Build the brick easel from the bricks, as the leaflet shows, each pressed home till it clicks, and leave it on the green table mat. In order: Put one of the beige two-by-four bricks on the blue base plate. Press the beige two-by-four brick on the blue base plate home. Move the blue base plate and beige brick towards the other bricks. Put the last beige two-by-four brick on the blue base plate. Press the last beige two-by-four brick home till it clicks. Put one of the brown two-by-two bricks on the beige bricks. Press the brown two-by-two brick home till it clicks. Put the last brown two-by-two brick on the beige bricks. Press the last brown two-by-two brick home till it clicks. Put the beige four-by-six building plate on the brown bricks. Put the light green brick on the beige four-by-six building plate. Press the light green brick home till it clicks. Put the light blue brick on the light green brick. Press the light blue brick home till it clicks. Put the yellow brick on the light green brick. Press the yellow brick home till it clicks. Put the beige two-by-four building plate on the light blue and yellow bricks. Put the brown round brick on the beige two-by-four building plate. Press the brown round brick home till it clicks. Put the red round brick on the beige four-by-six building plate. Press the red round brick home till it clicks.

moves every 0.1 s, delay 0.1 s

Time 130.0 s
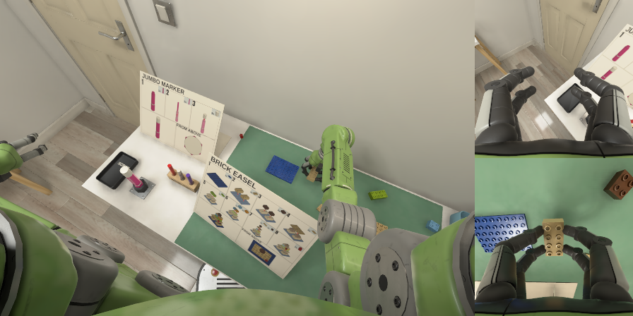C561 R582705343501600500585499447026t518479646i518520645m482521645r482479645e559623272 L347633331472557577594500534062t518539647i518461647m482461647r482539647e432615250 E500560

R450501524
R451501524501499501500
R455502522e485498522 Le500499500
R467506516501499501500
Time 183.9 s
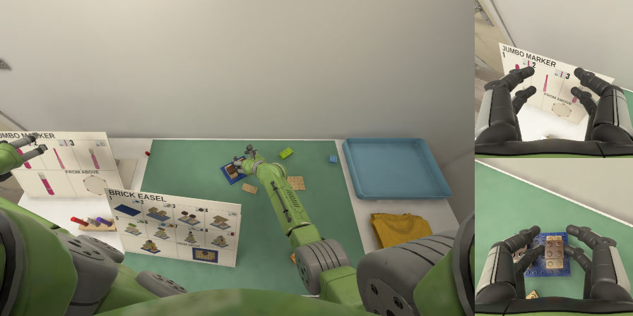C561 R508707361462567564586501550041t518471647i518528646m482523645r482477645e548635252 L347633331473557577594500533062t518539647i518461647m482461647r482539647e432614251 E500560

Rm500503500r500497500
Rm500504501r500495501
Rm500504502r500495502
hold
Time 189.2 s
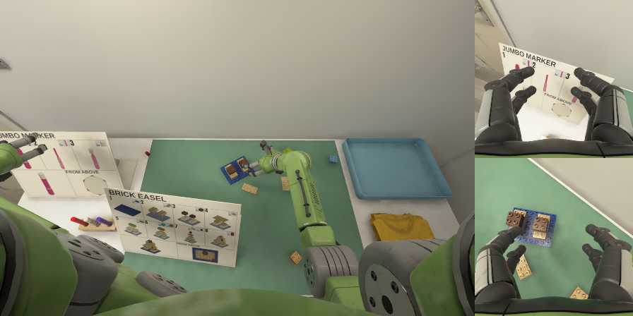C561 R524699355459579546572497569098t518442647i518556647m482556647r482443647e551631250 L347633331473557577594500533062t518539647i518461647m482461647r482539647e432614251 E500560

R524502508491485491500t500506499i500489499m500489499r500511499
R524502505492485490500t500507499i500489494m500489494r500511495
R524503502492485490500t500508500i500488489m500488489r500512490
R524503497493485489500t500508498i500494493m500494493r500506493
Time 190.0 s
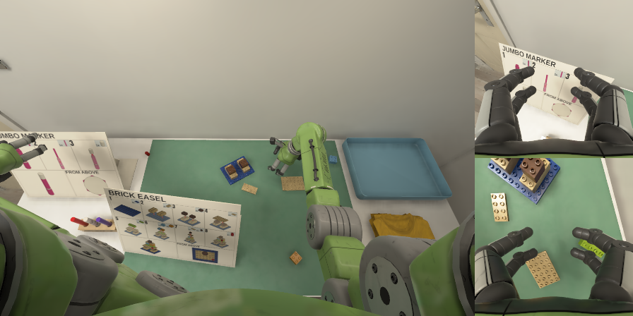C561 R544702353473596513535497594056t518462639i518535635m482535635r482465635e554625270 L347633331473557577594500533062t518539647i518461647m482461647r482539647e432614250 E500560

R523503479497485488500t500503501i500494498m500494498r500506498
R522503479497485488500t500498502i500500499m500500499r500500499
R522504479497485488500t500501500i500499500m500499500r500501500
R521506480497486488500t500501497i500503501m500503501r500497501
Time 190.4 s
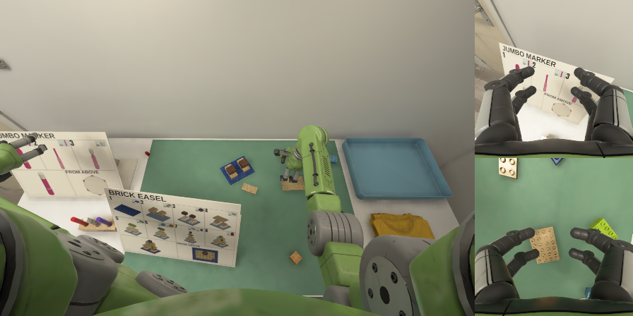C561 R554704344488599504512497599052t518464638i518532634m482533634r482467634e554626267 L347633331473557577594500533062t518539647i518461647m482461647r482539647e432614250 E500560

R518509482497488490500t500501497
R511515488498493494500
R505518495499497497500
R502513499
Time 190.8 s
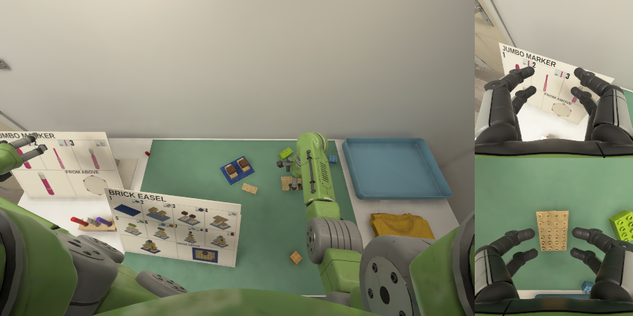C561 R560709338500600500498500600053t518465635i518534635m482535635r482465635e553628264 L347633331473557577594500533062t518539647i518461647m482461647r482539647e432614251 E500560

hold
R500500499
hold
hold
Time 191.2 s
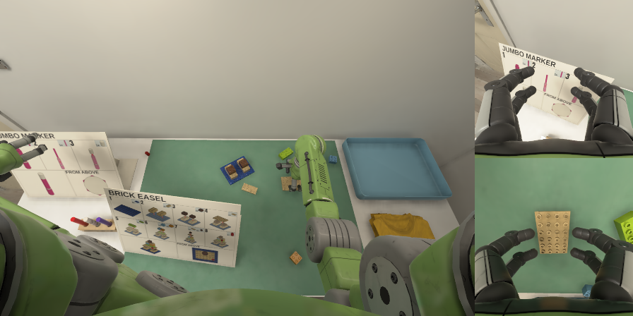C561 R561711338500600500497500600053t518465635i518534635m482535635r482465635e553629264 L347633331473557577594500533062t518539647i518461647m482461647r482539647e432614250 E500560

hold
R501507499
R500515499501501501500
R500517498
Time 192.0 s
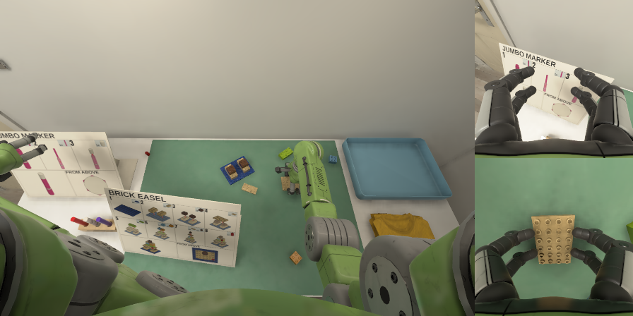C561 R560719338500600500498500600053t518465635i518534635m482535635r482465635e553631265 L347633331473557577594500533062t518539647i518461647m482461647r482539647e432614250 E500560

hold
hold
Rt500505496r500505496
R501502499t500505498i500493498m500493498r500507498
hold
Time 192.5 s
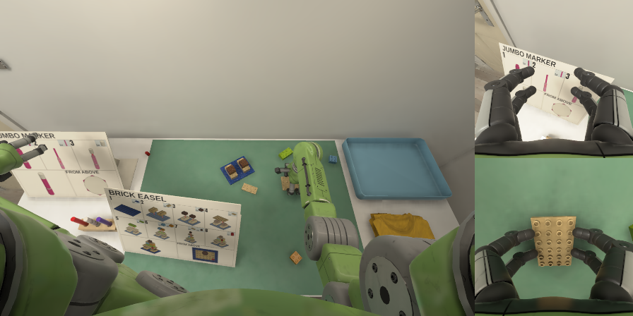C561 R560720338500600501498499600053t518466633i518535635m482536635r482466633e553631265 L347633331473557577594500533062t518539647i518461647m482461647r482539647e432614251 E500560

R501502499t500505500i500491498m500491498r500507500
Rt500506499i500490498m500490498r500508499
Rm500489498r500510499
Rt500508498i500489497m500489497r500511498
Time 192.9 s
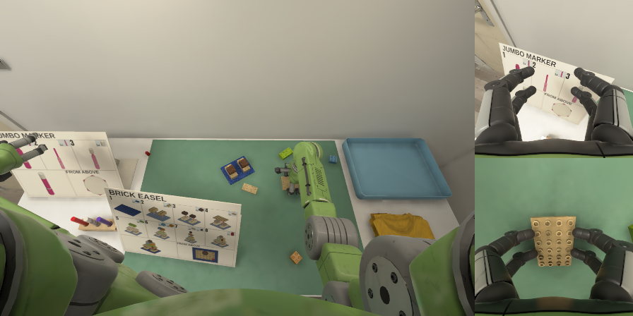C561 R561720339500600501498499600053t518465634i518535634m482535634r482465634e554631266 L347633331473557577594500533062t518539647i518461647m482461647r482539647e432614251 E500560

Ri500488497m500488497r500512498
R501499498t500509497i500487496m500487496r500513497
R501496498t500510497i500486496m500486496r500514497
R500492499t500511497i500485496m500485496r500515496
R500489499t500511496i500484495m500484495r500516495
R500487499t500512496i500483495m500482495r500517495
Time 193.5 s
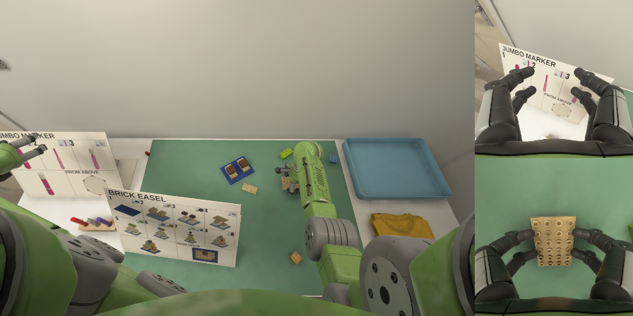C561 R560718338500600501498499600053t518465634i518535634m482535634r482466634e553631265 L347632331473557577594500533062t518539647i518461647m482461647r482539647e432614250 E500560

R501486499t500513495i500481494m500481494r500518494
R501484500
R501484500t500514495i500480493m500479493r500520493
R500490499i500479493r500521493
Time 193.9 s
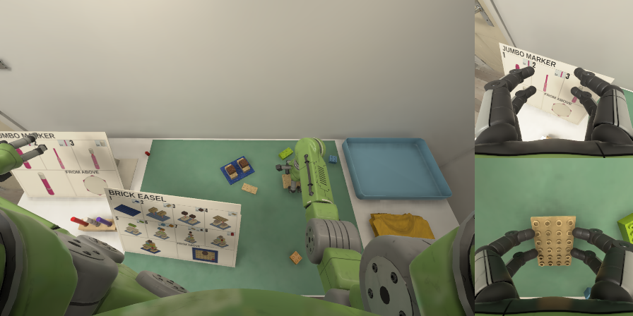C561 R561712338500600501498499600053t518466634i518535634m482535634r482466634e553629263 L347632331473557577594500533062t518539647i518461647m482461647r482539647e432614251 E500560

Rt500515494i500478492m500478492r500522492
Rt500516494i500477492m500477492r500523492
Rt500517493i500476491m500476491r500524491
Ri500475491m500475491r500525491
Rt500518493i500474490m500474490r500526490
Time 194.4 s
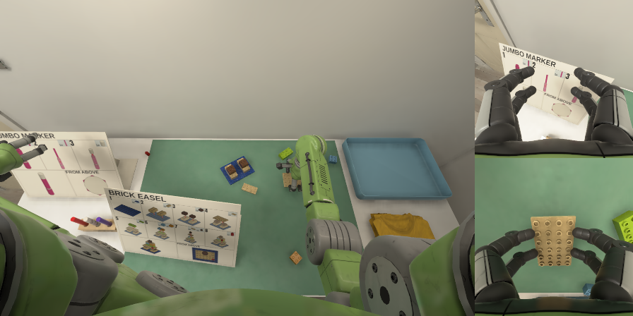C561 R560710338500600501498499600053t518466635i518535634m482535634r482466634e553629263 L347633331473557577594500533062t518539647i518461647m482461647r482539647e432614250 E500560

R495498501500498500500t500519492i500473489m500473489
R483495504500496500500i500472489m500472489r500528489
R469492507500493500500
R457489510500489500500
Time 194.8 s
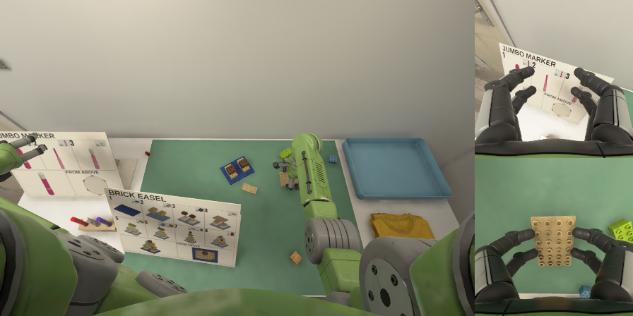C561 R555709339500600500494500600053t518466635i518534634m482535634r482466635e552628264 L347632331473557577594500533062t518539647i518461647m482461647r482539647e432614251 E500560

R450486512500487500500
R447486512499487500500
R446486513499488501500
R447486513500487501500
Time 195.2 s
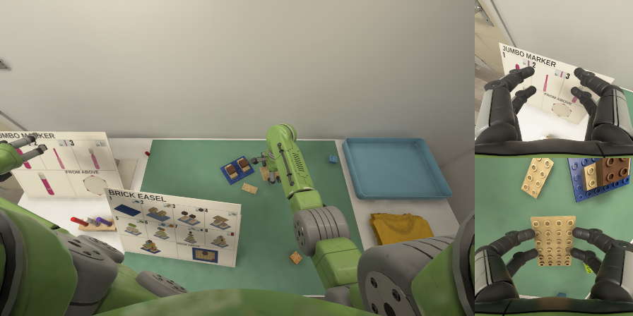C561 R537704344501600500478500598053t518466635i518534635m482535634r482466635e547626269 L347633331473557577594500534062t518539647i518461647m482461647r482539647e432614251 E500560

R448486513500487501500
R448486512500487501500
R450489512500488501500
R454494510500489501500
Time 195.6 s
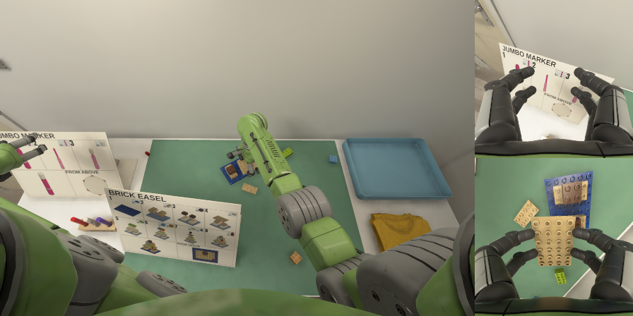C561 R511698351500600500458501591053t518466635i518534635m482535634r482466635e538621278 L347633331472557577594500534062t518539647i518461647m482461647r482539647e432614250 E500560

R468503507500492501500
R485513503
R498516500
R502512499
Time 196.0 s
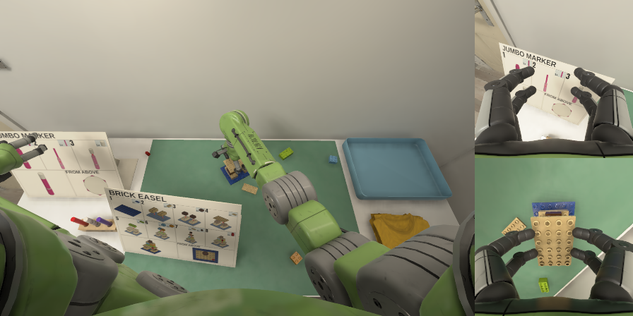C561 R500701353500600499450501587053t518466635i518534635m482535634r482466635e531618285 L347633331473557577594500534062t518539647i518461647m482461647r482539647e433614250 E500560

R502506499
R502503499
hold
hold
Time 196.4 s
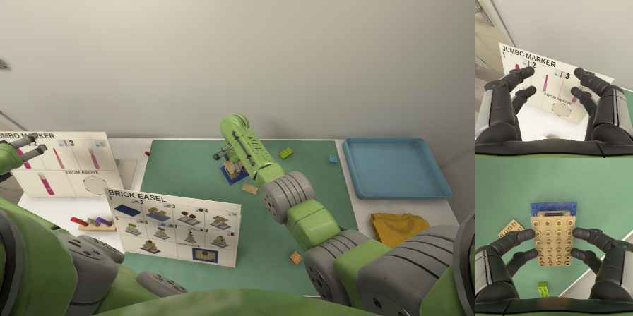C561 R500704353500600499450501587053t518466635i518534635m482535634r482466635e530619286 L347632331473557577594500533062t518539647i518461647m482461647r482539647e432614250 E500560

hold
hold
R502502500500500501500
R503505500499500502500
R503507500
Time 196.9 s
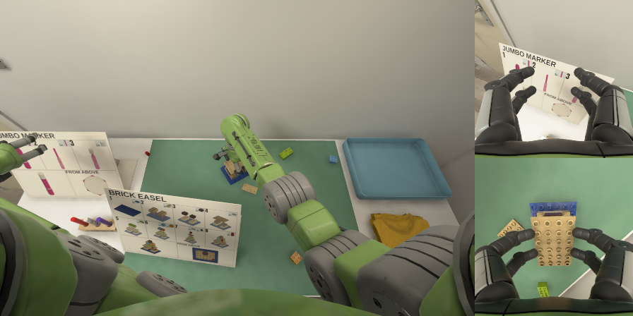C561 R500704354499600499450500587053t518466635i518534635m482535634r482466635e531620286 L347633331473557577594500533062t518539647i518461647m482461647r482539647e432614250 E500560

R502507500
R501506499
R501505498
hold
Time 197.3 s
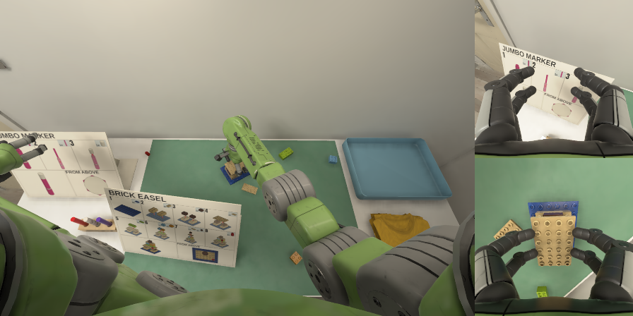C561 R501708354498600498450501587053t518466635i518534635m482535634r482466635e531620287 L347633331473557577594500533062t518539647i518461647m482461647r482539647e432614250 E500560

hold
hold
R502506498
R502510497
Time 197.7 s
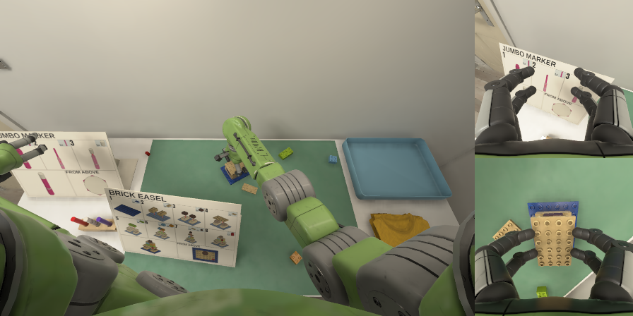C561 R501708354498600499450500587053t518466635i518534635m482535634r482465634e531620288 L347633331473557577594500533062t518539647i518461647m482461647r482539647e432614251 E500560

R503514495
R503518494
R503518494
R504519493
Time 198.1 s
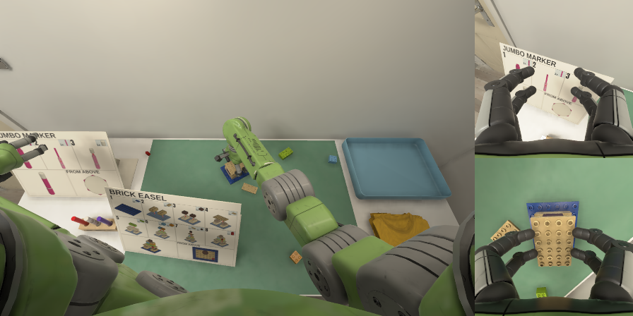C560 R500709355498600500450499587053t518466634i518534635m482535634r482465634e531621289 L347633332473557577594500533062t518539647i518461647m482461647r482539647e432615252 E500560

hold
R504518494
R503513495
R502508496
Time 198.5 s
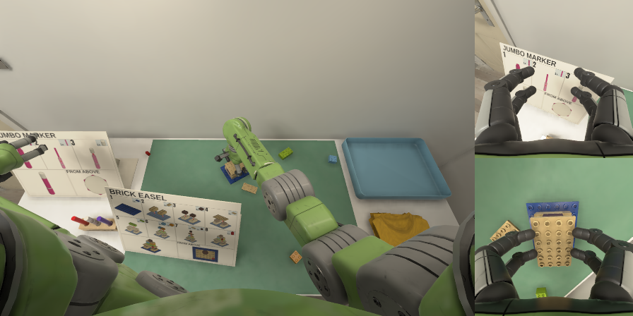C560 R500709356498600500450499587052t518467633i518534634m482534634r482465633e531621290 L347633332473557577594500533062t518539647i518461647m482461647r482539647e432615252 E500560

R502504497
R502501498
R501500498499500500500
hold
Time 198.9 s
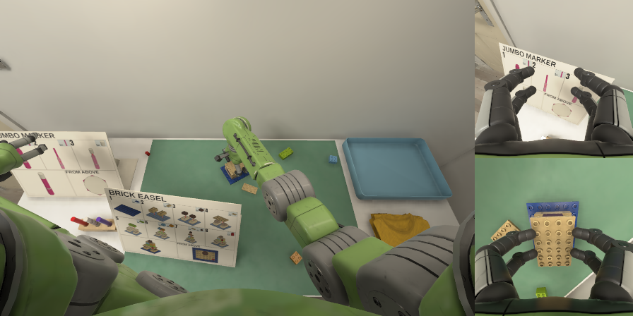C561 R501709354498600499450500587051t518467634i518534635m482534634r482465634e531620288 L347633331473557577594500533062t518539647i518461647m482461647r482539647e432614250 E500560

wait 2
Rt500509497i500485496m500485496r500515496
Rt500499501i500499500m500499500r500501500
Rt500498502i500501501m500501501r500499501
Ri500502503m500502503r500498503
Rt500499502
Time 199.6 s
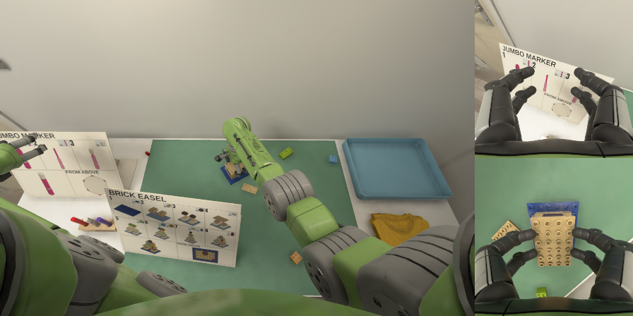C561 R500708354498600499450500587052t518467634i518535635m482535635r482465635e531620288 L347633331473557577594500533062t518539647i518461647m482461647r482539647e432614250 E500560

hold
Rm500500501
hold
Rt500498502
Rt500497502
Rt500496503
R502501499t500495503
R502500500
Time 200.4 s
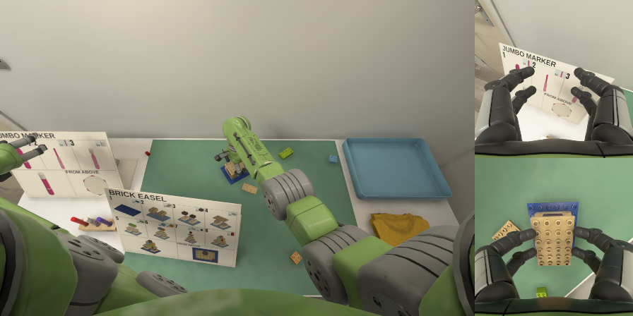C561 R500708354498600498450500587053t518467635i518536638m482537637r482463637e531620288 L347633331473557577594500533062t518539647i518461647m482461647r482539647e432614251 E500560

R502496500
R502492499
R501486500t500500501
R500482499t500501500e501499497
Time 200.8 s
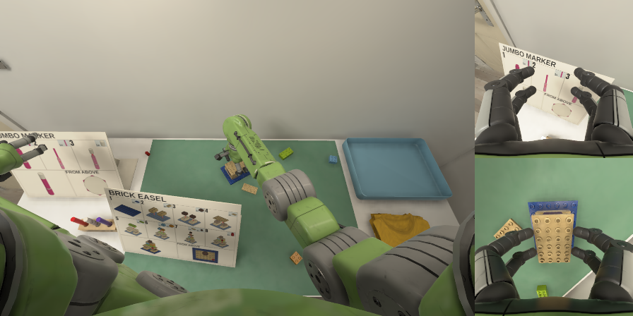C561 R501706354498600498450500587057t518463638i518536638m482536638r482463637e531620287 L347633331473557577594500533062t518539647i518461647m482461647r482539647e432614250 E500560

R500482499i500501500
R500485499t500500499
R501490499
R501495499
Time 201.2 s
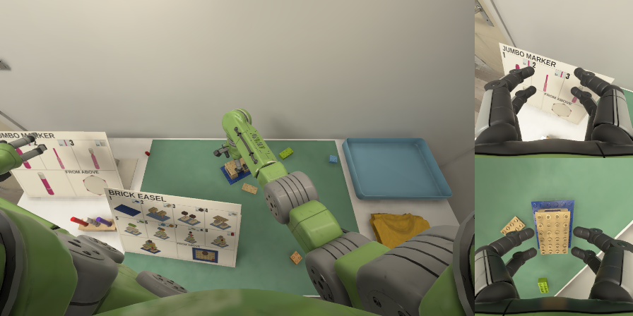C561 R501699354498600499450500587057t518464638i518537638m482536638r482463637e531619286 L347632331473557577594500533062t518539647i518461647m482461647r482539647e432614250 E500560

hold
hold
hold
Rt500498501i500502501m500502501r500498501
Rt500489506i500510506m500511506r500490506
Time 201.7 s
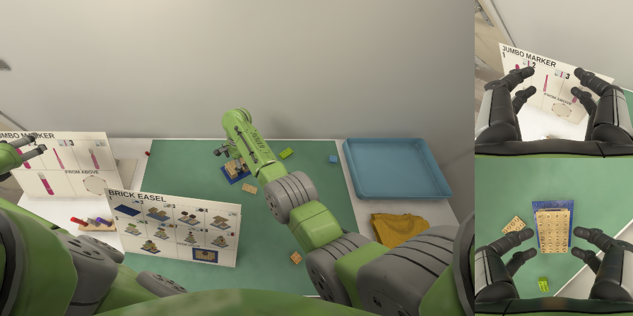C561 R501698354498600499450500587058t518463637i518537638m482537638r482463637e532618286 L347632331473557577594500533062t518539647i518461647m482461647r482539647e432614250 E500560

Rt500480510i500523510m500524510r500477510
Rt500473508i500529508m500529508r500471508
Rt500477503i500524502m500524502r500476503
Ri500514499m500513499r500486499
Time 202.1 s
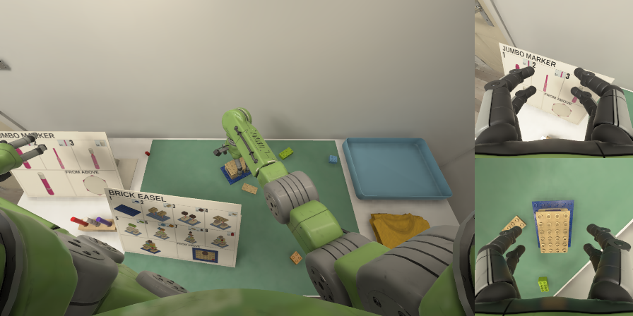C561 R501698354498600499450500587112t518437648i518565648m482565648r482435647e532618286 L347632331473557577594500533062t518539647i518461647m482461647r482539647e432614250 E500560

Rt500493499
Rt500496499r500498500
hold
hold
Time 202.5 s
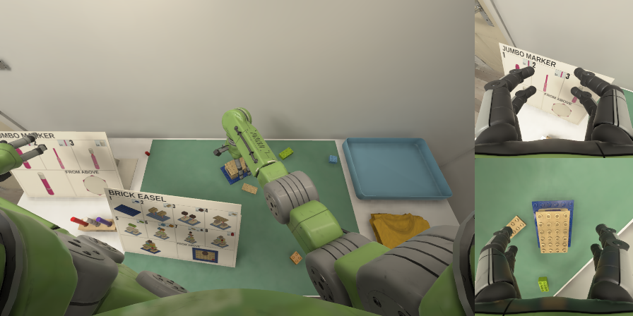C561 R501698354498600499450500587126t518426646i518574646m482573647r482425646e532618286 L347632331473557577594500533062t518539647i518461647m482461647r482539647e432614250 E500560

R506497501500503502500t501509500i500494500m500494500r500507500
R511494503499507504500t501513500i500488500m500489500r500512500
R517495505499511506500t500512500i500488500m500488500r500511500
R521499506499514508500t500508500i500489500m500489500r500510500
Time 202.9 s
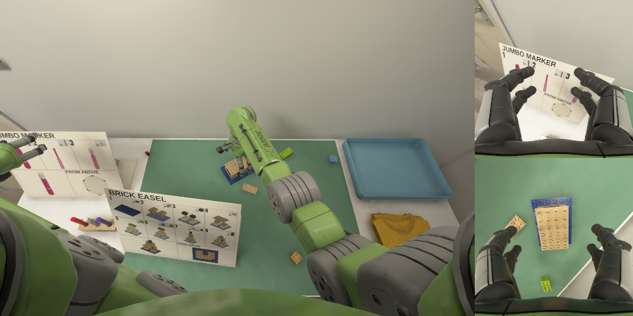C561 R503697355494600498456499590113t519436647i518565647m482565647r482435647e533618286 L347632331473557577594500533062t518539647i518461647m482461647r482539647e432614250 E500560

R523500508499516509500t500506500i500496500m500496500r500504500
R524500508499516509500t500505500i500496500m500496500r500504500
R524500508499516509500t500501500i500496500m500497500r500504500
R524500508499516509500
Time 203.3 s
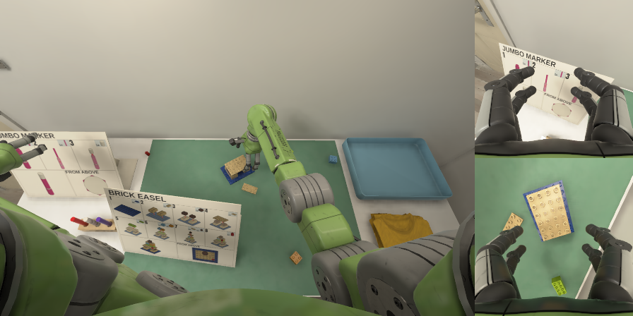C561 R512697359481598499478496598097t519445647i518558647m482557647r482442647e540619286 L347632331473557577594500533062t518539647i518461647m482461647r482539647e432614250 E500560

R524500507499515509500t500498500i500499500m500499500r500500499
R524501507499515509500t500506501i500489501m500488501r500511501
R523500507499516509500t500501500i500499500m500499500r500501500
R523500507499516509500t500505500i500493500m500493500r500508500
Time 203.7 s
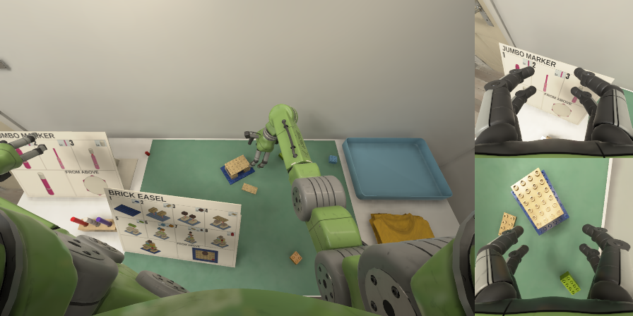C561 R522697363469595503502497600088t519446647i518551647m482550647r482449647e547620285 L347632331473557577594500533062t518539647i518461647m482461647r482539647e432614250 E500560

R524500507501516509500t500498499i500505499m500505499r500496499
R524501507502516509500
R523500507503516509500t500498500
R523500507504516508500
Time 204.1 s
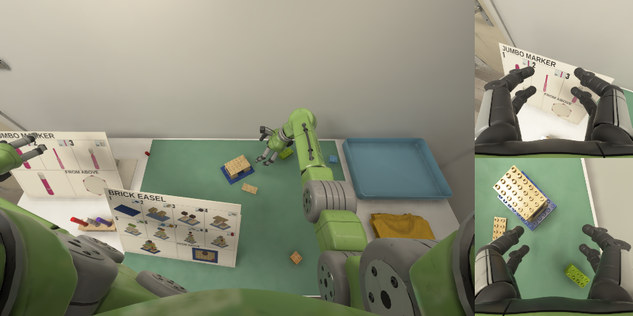C561 R531698366458590513526498597093t519445646i518554647m482553647r482447647e553621284 L347632331473557577594500533062t518539647i518461647m482461647r482539647e432614250 E500560

R523501506504516508500
R523501506505516508500
R523500506505516508500
R523500507505516507500
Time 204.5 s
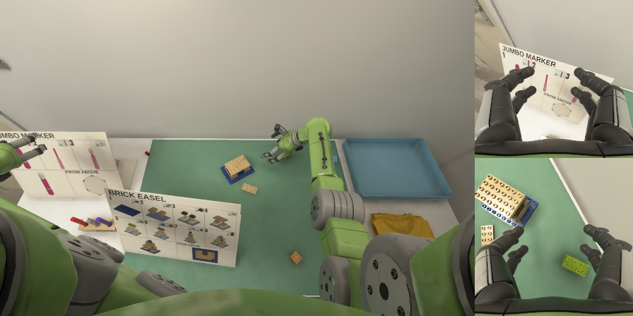C561 R540698370453583529548497588094t519445647i518555646m482554646r482446646e557624279 L347632331473557577594500533062t518539647i518461647m482461647r482539647e432614250 E500560

R522500507506516507500
R522502506506516507500
R522501506506516508500
R522501506505516508500
